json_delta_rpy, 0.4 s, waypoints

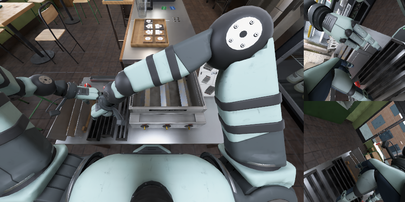R 283 208 953, 9 1 -100, -17 98 0, 60, tips 12 -10 103, 13 89 104, 5 37 63, -8 34 55. L 367 268 950, 20 4 -98, -18 98 0, 60, tips 13 11 103, 13 -88 104, 5 -37 63, -8 -34 55. Base. Head 0 60. Camera 119 2 1388, 49 0 -87, 0 -100 0

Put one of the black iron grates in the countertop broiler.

{"right": {"position": {"x": 0.3, "y": 0.5, "z": -0.1}, "thumb": {"thumb_x": 0.1, "thumb_y": -0.1, "thumb_z": 0.0}, "index": {"index_x": 0.2, "index_y": -0.1, "index_z": -0.2}, "middle": {"middle_x": 0.6, "middle_y": -0.2, "middle_z": -0.1}, "ring": {"ring_x": 0.0, "ring_y": -0.1, "ring_z": -0.5}}, "left": {"position": {"x": 0.2, "y": 0.5, "z": -0.2}, "thumb": {"thumb_x": -0.1, "thumb_y": -0.3, "thumb_z": 0.1}, "index": {"index_x": 0.1, "index_y": -1.2, "index_z": -0.1}, "middle": {"middle_x": 0.2, "middle_y": 0.4, "middle_z": 0.6}, "ring": {"ring_x": 0.0, "ring_y": 0.0, "ring_z": -0.1}}, "base": {"forward": 9.2, "left": 94.3, "turn_left": -6.4}}
